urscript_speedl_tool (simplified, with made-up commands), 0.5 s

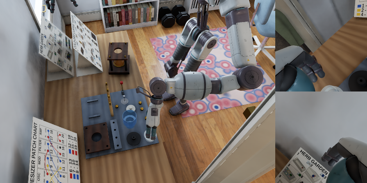R -440 700 1150, 0 100 0, -91 0 -41, 119, tips 21 -14 152, 30 130 154, 6 130 155. L 66 1040 525, -1 100 -3, 5 3 100, 66, tips 21 -15 153, 34 -101 155, 9 -101 155. Base. Camera 1162, 0 80 60, 100 1 0

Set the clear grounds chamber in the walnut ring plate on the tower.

right: speedl(in_tool([0.000, 0.000, 0.000, 0.00, 0.00, 0.00]), a=5)
right: rq_move(0)
right: set_thumb([0.000, 0.000, 0.000])
right: set_index([0.000, 0.000, 0.000])
right: set_middle([0.000, 0.000, 0.000])
left: speedl(in_tool([-0.002, 0.001, 0.078, 0.00, -0.01, 0.00]), a=5)
left: rq_move(143)
left: set_thumb([0.000, -0.015, 0.000])
left: set_index([0.000, 0.014, 0.000])
left: set_middle([0.000, 0.015, 0.000])
set_base([0.000, 0.000, 0.000])
